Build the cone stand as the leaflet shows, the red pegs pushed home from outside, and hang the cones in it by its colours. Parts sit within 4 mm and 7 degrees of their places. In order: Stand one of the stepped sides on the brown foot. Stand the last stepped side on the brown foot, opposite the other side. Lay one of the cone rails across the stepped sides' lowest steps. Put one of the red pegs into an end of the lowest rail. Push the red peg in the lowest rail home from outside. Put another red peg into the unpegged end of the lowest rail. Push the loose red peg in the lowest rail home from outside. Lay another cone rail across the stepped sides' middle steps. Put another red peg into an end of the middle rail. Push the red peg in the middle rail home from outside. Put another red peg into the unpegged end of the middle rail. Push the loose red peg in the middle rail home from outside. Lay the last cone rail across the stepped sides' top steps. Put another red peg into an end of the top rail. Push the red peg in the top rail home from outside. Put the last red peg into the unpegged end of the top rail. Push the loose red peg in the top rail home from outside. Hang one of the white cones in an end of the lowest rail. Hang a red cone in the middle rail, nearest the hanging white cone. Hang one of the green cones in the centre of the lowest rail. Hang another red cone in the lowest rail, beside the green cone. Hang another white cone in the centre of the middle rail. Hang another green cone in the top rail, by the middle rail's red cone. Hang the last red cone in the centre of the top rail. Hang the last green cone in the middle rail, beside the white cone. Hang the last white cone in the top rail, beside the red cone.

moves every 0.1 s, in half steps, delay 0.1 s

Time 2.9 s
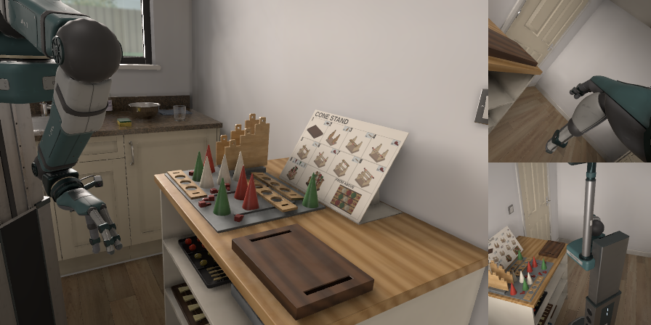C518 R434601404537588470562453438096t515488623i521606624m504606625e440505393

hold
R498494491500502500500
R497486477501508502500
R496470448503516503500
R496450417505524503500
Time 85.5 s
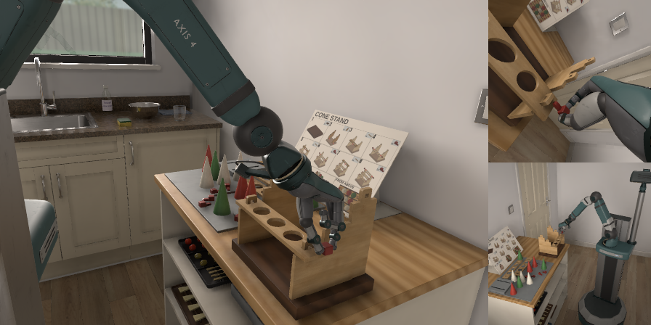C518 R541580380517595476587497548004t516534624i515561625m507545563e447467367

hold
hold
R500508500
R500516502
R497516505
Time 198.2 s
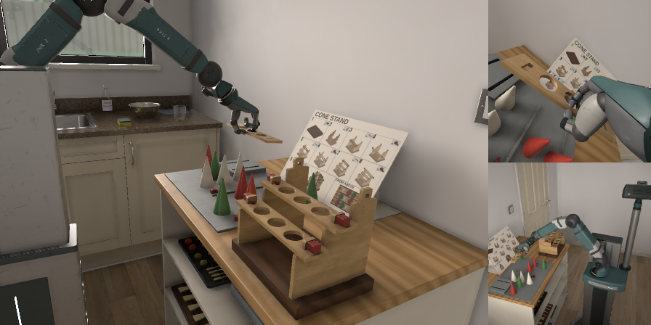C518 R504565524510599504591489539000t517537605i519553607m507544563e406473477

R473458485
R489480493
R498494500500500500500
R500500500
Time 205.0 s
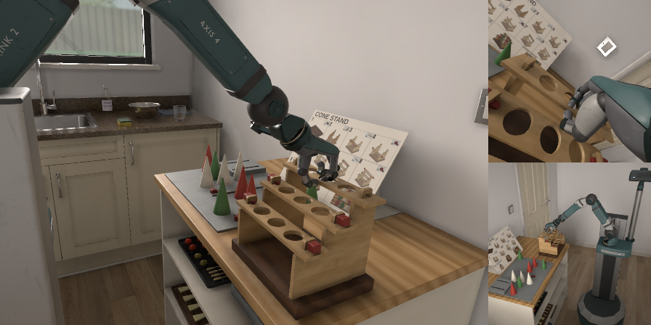C518 R546571425517598509590481538001t517535606i519555608m507545563e450470378

Rt500494501m500499506
Rt500498500i499505500m499500506
R500498500m499500506
R500490500m500499505
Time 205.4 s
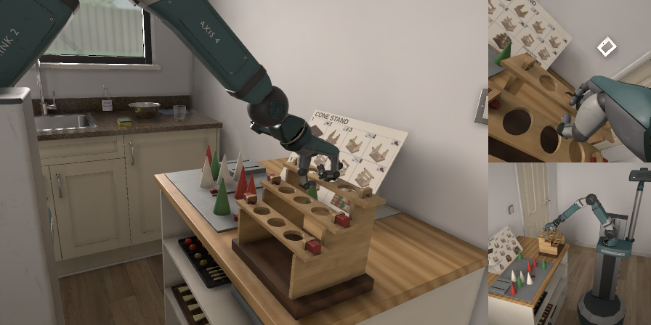C518 R546571425517598509590481538012t517528607i518565607m507544569e450470378

R500476500m500500502
R498458500m500500502
R498444500
R500452500
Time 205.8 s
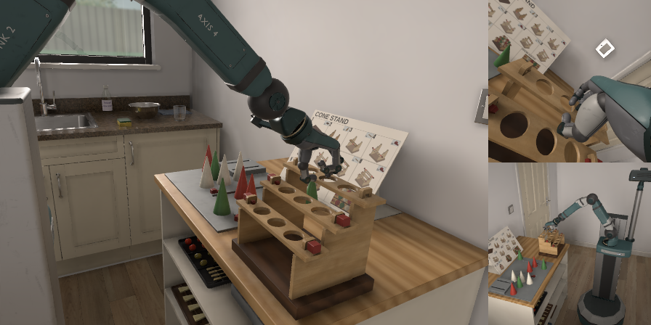C518 R546566425517598509590481538011t518529606i518565608m506544573e448468377

R500466500
R502484500
R500494500
hold
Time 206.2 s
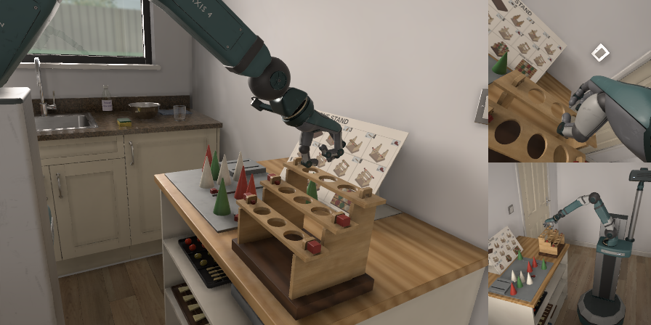C518 R546559425517598509590481538011t518529606i518565608m506544574e444466376

R500500500
hold
Rt500498504i499504506
Rt500487514i497516515
Rt502473517i497530515
Rt499469512i499533507
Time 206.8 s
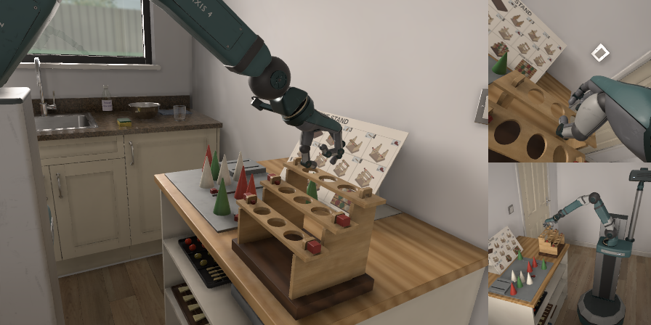C518 R546559425517598509590481538025t518521617i515577620m506544574e444466376

Rt499474503i501521501
Rt497486499i501510499
Rt498493499
hold
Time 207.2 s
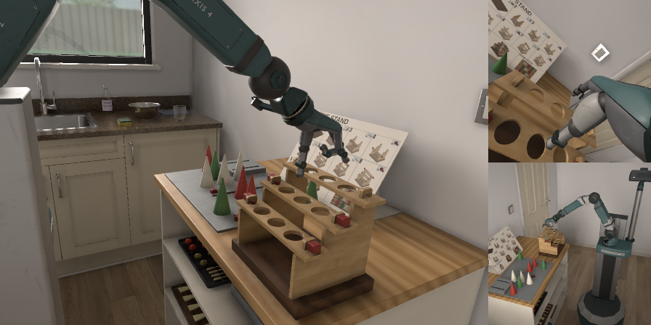C518 R546559425516598509590481538069t516490624i515606624m506544574e444466376

hold
B506500501
B516500502
B528500503
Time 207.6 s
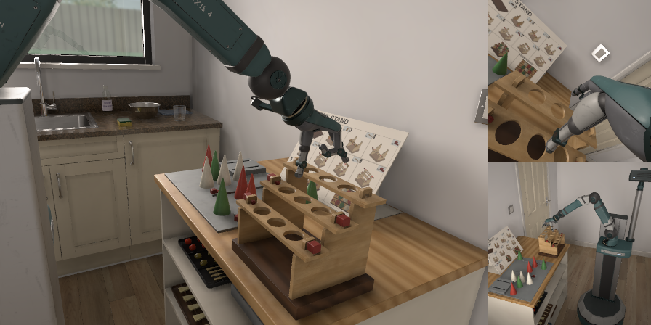C518 R546559426516598509590481539071t515488623i515606624m506544574e444466376

Rt500499500 B538500503
B548500504
B556500505
B562500506
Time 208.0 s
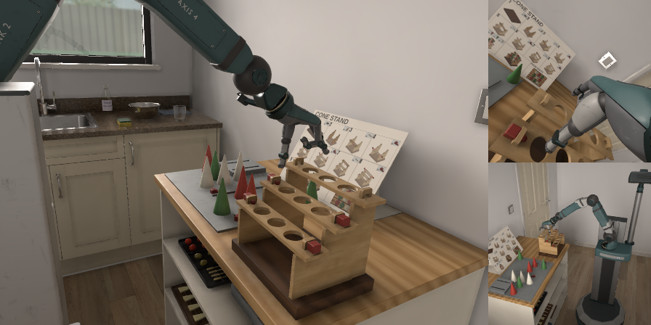C518 R537559443516598509590481539072t515488623i515606624m506544574e437466390

B566500506
B568501507
B568501507
B565500505
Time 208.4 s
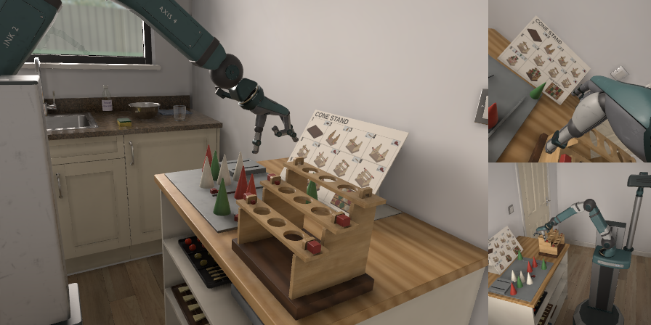C518 R522559471516598509589481541072t515487623i515606624m506544574e423466415

B561500503
B555500505
B547500505
B538500504
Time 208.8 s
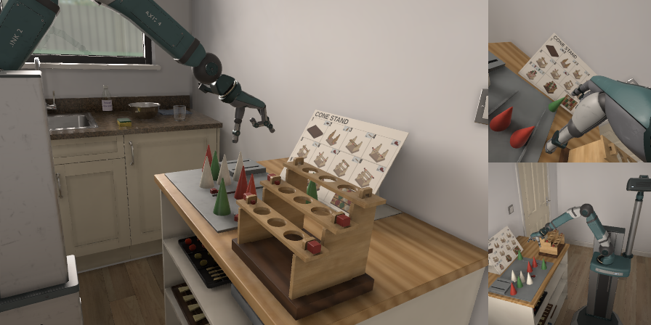C518 R509559494516598509589481542072t515487623i515606624m506544574e410466438

B527500503
B516500502
hold
hold
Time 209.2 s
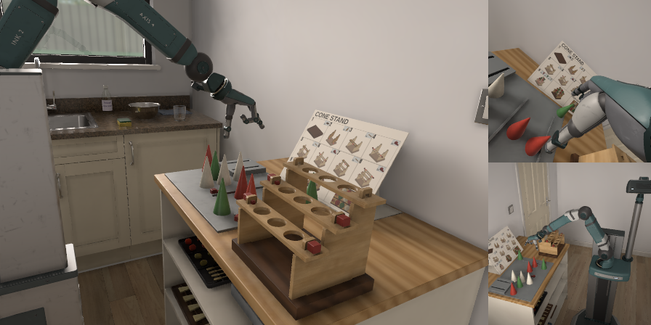C518 R503559504516598509588481543072t515487623i515606624m506544574e404466449

hold
hold
hold
hold
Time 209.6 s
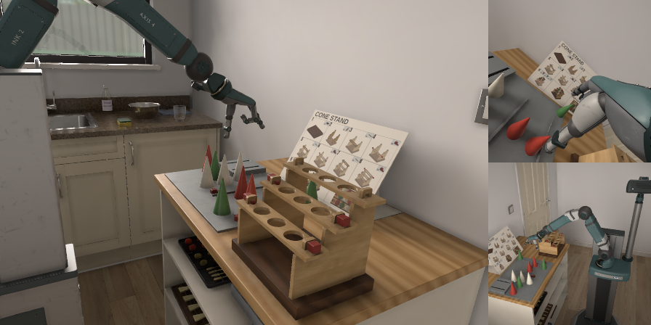C518 R503559504516598509588481543072t515487623i515606624m506544574e404466449

hold
R498510489505506503500t500509502i500491502
R497522477511516507500t500512502i500488502
R495540453520530511500t500515501i500487501
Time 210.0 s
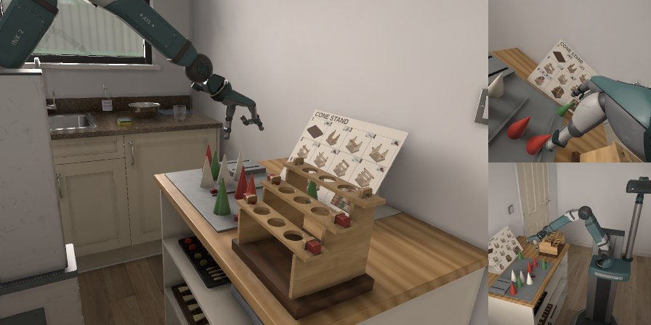C518 R503560503515598511590482539064t515492624i515600625m506544574e404466449

R493558435527542515500t500511500i500489500
R490570421534550514500t500509500i500489500
R489576417538552513500t500511500i500489500
R487580417539552509500t500511500i500489500
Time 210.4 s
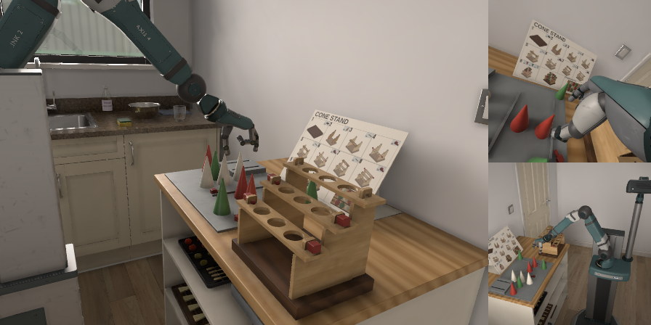C518 R501572490511595528599486507042t515507625i515585626m506544574e407467446

R487584419538550505500t500509500i500489500
R488590423537546501500t500509500i500488500
R488598429533540498500t500509500i500492500
R490602440528534494500t500510500i500494500
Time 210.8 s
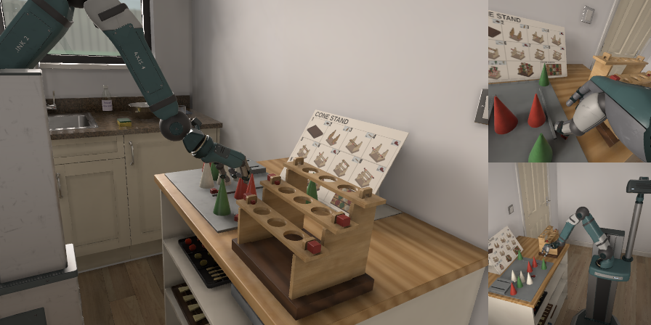C518 R499588476520586547596493473025t515518625i515572626m506544574e415472444

R491598451524526495500t500502499i500495499
R494578466515518496500t500508498i501488498m500500498
R497550479509510498500t500504499i500496499m500500499
R498524489502504499500t501510498i501493498m500500498
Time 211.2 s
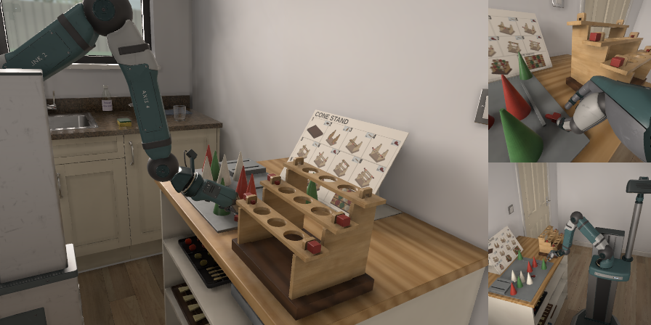C518 R498608466533576556588497453009t515528624i516561625m506544573e430485443

Rt500500501i499505501m500500501
R500500498
Rt499496501
R502500500
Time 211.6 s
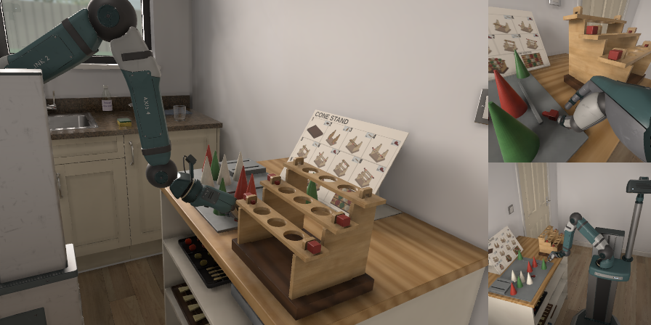C518 R498610465534575556588496452009t516530624i515564625m506544574e432488443

R504504509500498500500
R508510516
R511514521500496500500
R513516524500496500500
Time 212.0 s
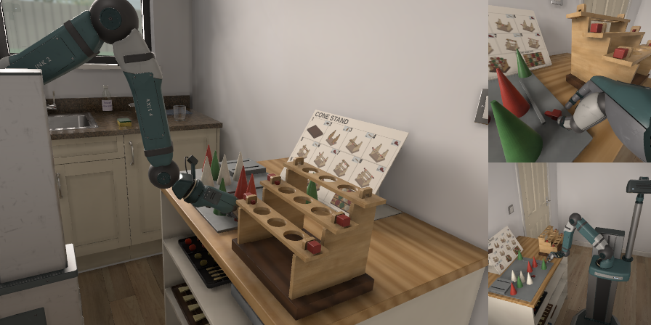C518 R499611467533575557588496453011t515528624i515564625m506544574e433489444

R509512521500496500500
R506510516
R504506509
hold
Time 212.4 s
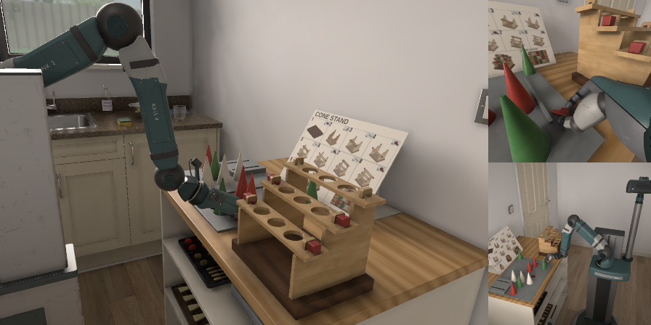C518 R501614471532575557589497455011t515528624i515564625m506544574e434492446

hold
Rt500505500i500495500
hold
Rt500505500i501495500
Rt500501499i500498499
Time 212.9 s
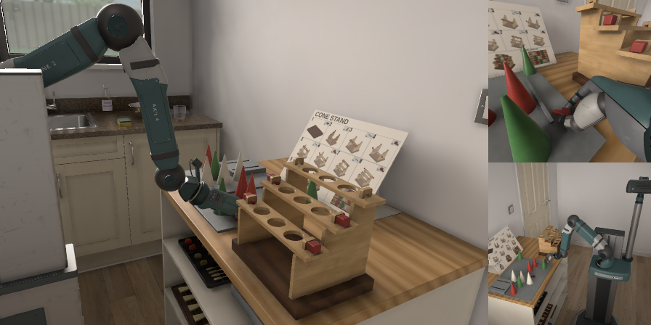C518 R501614472532575558589497455007t515531624i515562626m506544574e435493446

Rt500505498i501494498m500500498
Rm500500497
R500498500m500500497
R500486500m500500497
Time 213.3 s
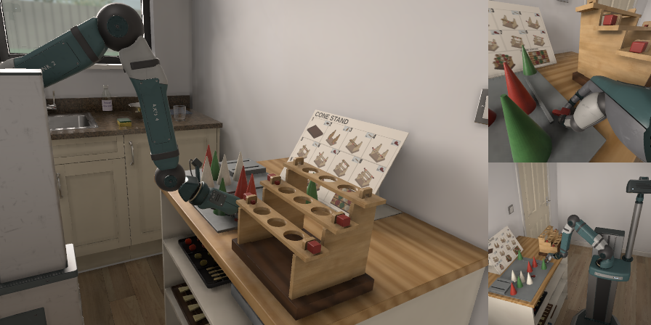C518 R501614472532575558589497455006t515531624i516561625m506544573e435493446

R496472499m500500497
R481458493m500500497
R458452488
R431450485t501505499m500500498
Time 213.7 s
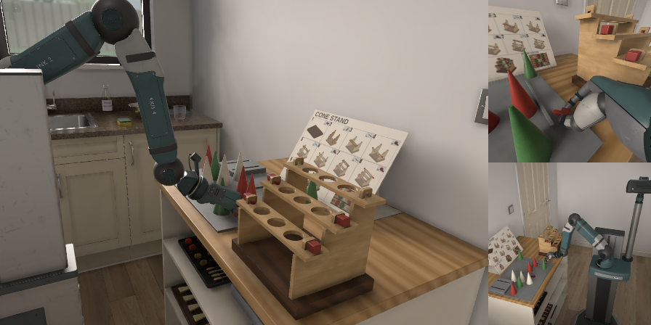C518 R499609471532575557589496455006t515532624i516561625m506544569e431488445

R410456490500498500500
R400468515500492500500
R404484540500484500500
R426506568500480500500
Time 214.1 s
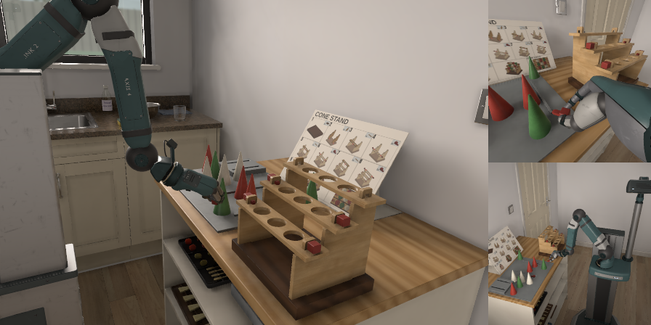C518 R482600470531575558590496457006t515531624i516561625m506544567e422477444

R450524587500476502500
R479538594500478502500
R497542590502480500500
R504534569502486500500
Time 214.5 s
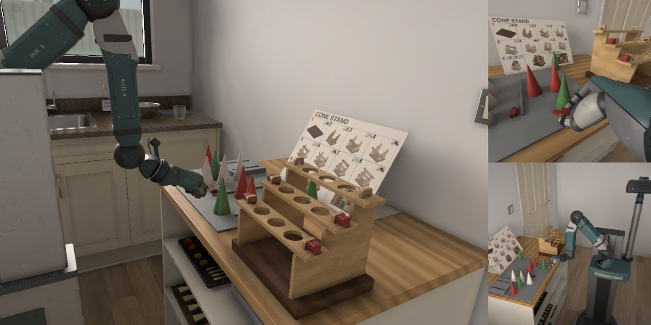C518 R471604485521576562596496472006t515531624i516561625m506544567e421480454

R506522545500492500500
R503510521500496500500
hold
hold
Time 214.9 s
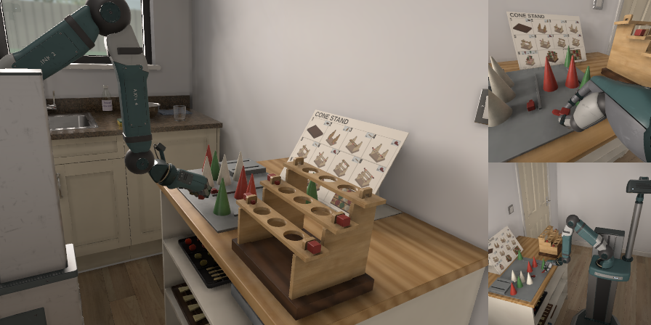C518 R472609495517576563598496478006t515531624i516561625m506544567e423485460

hold
R500512500
R498524500
R500526502
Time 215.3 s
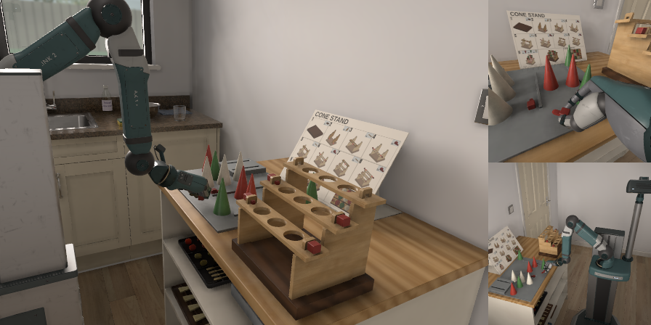C518 R471611496517575563598497479006t515531624i516561625m506544567e424486461

R500518502
R500508500494496501500
R501502502481488504500
R505496505464474504500
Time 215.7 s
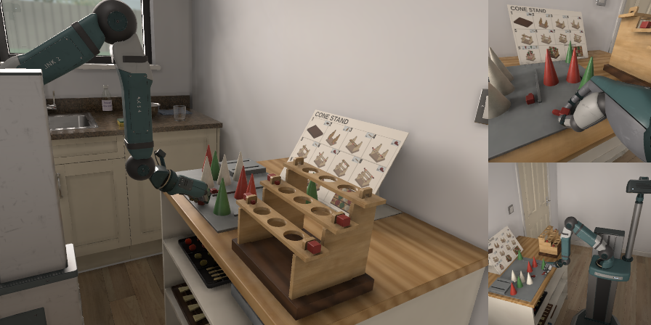C518 R471614496515578561598496481006t515531624i516561625m506544567e426489462

R504494507450462504500
R504494509444450501500
R502494509443442497500
R500496508447438489500
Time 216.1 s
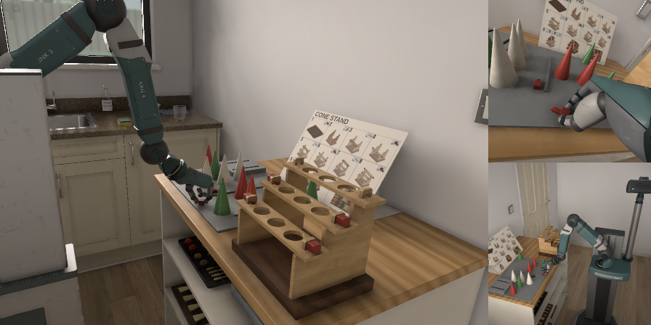C518 R472614496500595532599496512006t516531624i516561625m506544567e421483460

R500498510450436484500
R498500510454434479500
R494500509457432473500
R492500506460434468500
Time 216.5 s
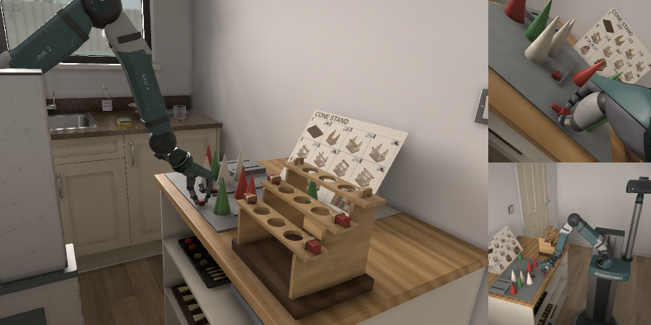C518 R472614497506600497582496558006t516531624i516561625m506544567e418481461

R490502506465440465500
R493502504476454470500
R494502501485470478500
R496502501493486488500
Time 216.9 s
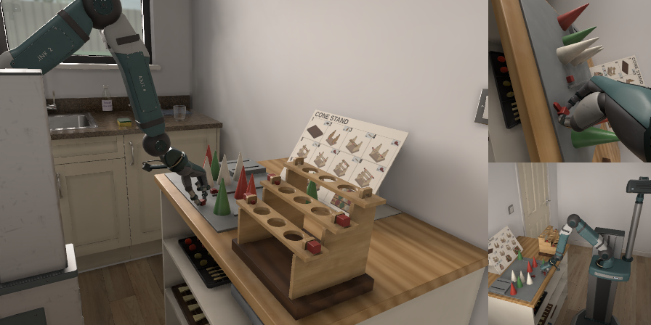C518 R471614497533593483553497585006t516531624i516561625m506544567e417481463

R498498500
R502484500500500500500
R508468500
R528446503500504500500
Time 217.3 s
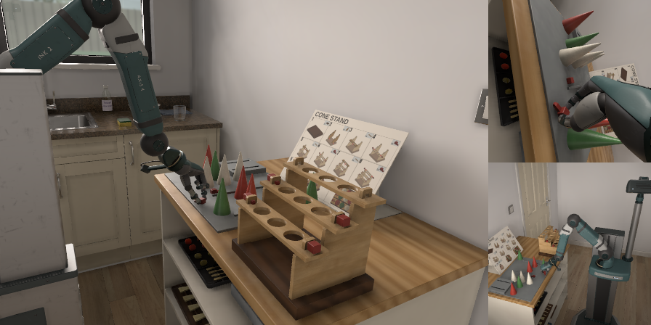C518 R471612497537591483549497587006t516531624i516561625m506544567e417480463

R555430503501508502500
R576420500501510502500
R588414493501512502500
R592414479501516502500
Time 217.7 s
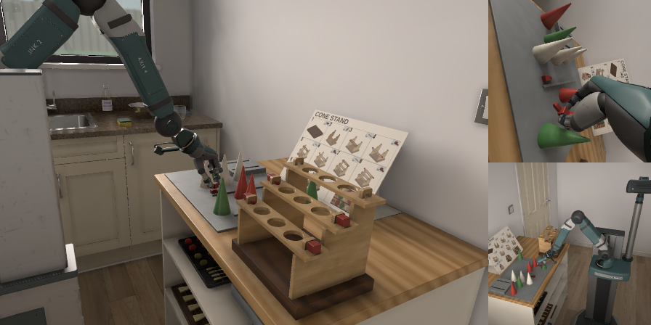C518 R484597497535592481554497584006t516531624i516561625m506544567e412474458

R591416464501518502500
R592420452502520500500
R589422446502520500500
R589424439503520503500
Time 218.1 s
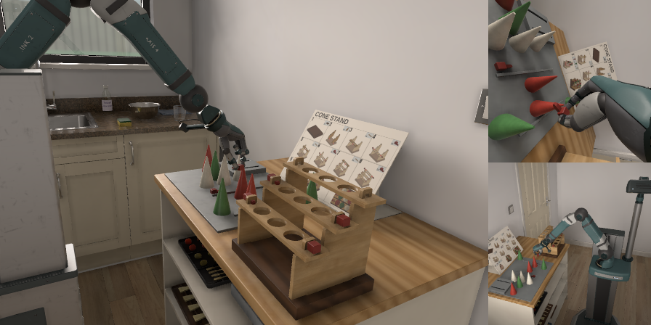C518 R500582491531593479564497577006t516531624i516561625m506544567e411471451

R588426435503522503500
R586430432503522503500
R584430434504520501500
R582430435502518500500
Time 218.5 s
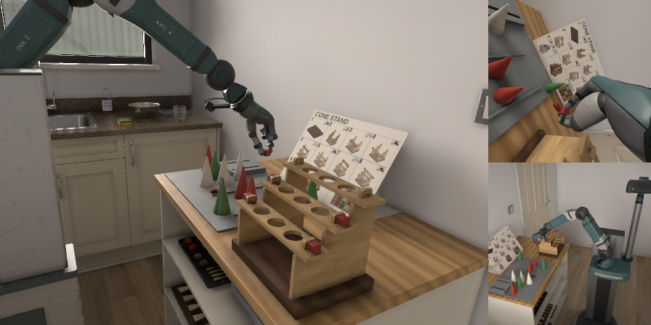C518 R521564477524594477576497565006t516531624i516561625m506544567e414471445

R574436440502516500500
R556454456502512500500
R536472472502508500500
R516486485
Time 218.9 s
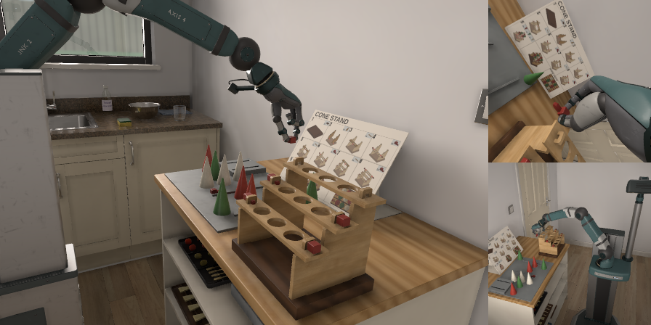C518 R534553467520595476582497556006t516531624i516561625m506544567e419474442

hold
hold
hold
B499500500
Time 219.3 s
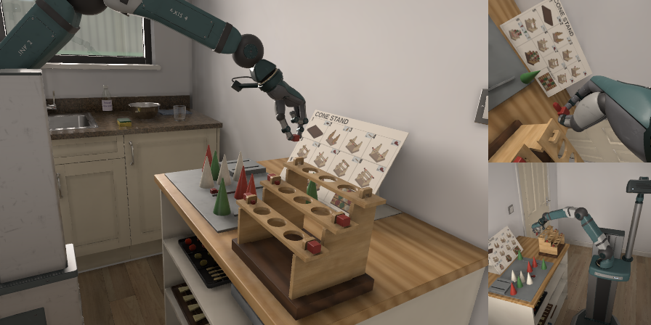C518 R535551465520595476583496556006t516531624i516561625m506544567e420475441

B491500500
B476500499
B460500498
B450500498
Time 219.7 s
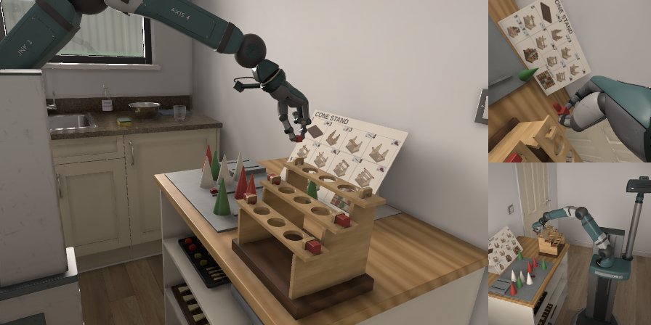C518 R538551460521595476583496556006t516531624i516561625m506544567e422475438

R503500497 B447500497
B451500497
B461500498
B477500499
